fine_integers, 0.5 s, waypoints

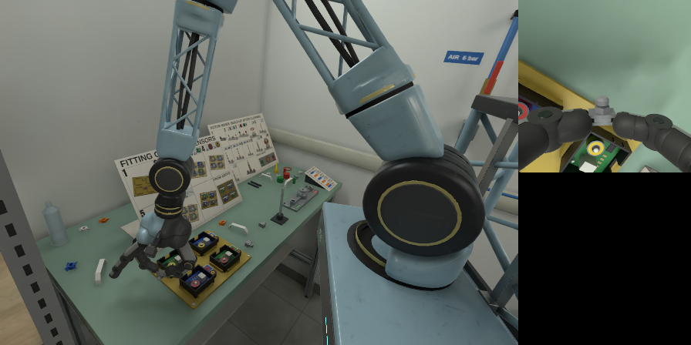R 534 -63 66, 14 9 -99, 98 10 15, 16, tips 0 -23 158, 30 99 175, 0 17 161, -30 95 176. Base. Camera 250 362 584, 12 -89 -43, -98 -17 8
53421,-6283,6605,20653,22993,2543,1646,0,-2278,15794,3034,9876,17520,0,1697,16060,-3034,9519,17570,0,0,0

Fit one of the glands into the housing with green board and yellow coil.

54523,-9643,6605,27426,12898,1885,164,0,-1907,15677,3034,9865,17527,0,991,15725,-3034,9481,17588,6,-2,1
